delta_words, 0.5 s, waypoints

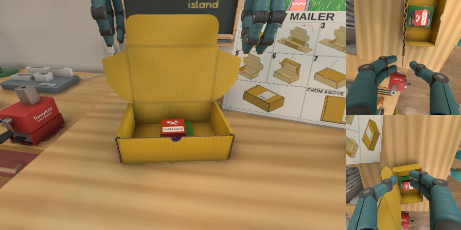R 142 50 331, 1 100 -1, -7 -1 -100, 24, tips 0 -21 145, 12 21 147, -12 21 146. L -125 46 380, 0 100 -1, 4 -1 -100, 26, tips 0 22 145, 12 -22 146, -12 -21 146. Base. Head 0 32. Camera 268, 0 53 85, 100 0 0

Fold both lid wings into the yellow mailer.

R left 12 up 5 away 58 ccw 6 open 2t500499500i500500500m500500500 L right 0 open 1t500500500i500500500m500501499 B500500500
